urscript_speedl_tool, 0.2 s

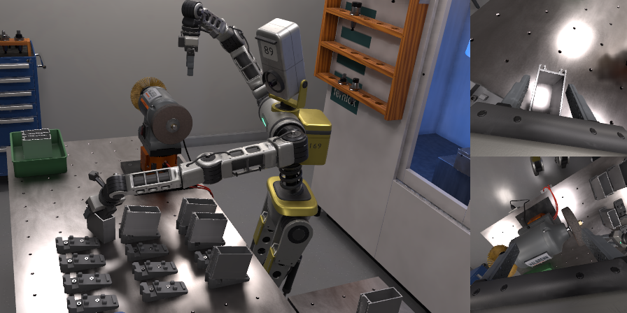R -124 516 1850, 0 100 0, 12 0 -99, 110. L -388 936 1495, -44 76 48, 74 0 67, 64. Base. Camera 1010, 3 42 91, 100 -8 0

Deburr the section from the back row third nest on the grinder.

speedl(in_tool([0.000, 0.000, 0.000, 0.00, 0.00, 0.00]), a=5) # right
rq_move(0) # right
speedl(in_tool([-0.001, 0.001, 0.001, 0.00, 0.00, 0.00]), a=5) # left
rq_move(199) # left
set_base([0.000, 0.000, 0.00])
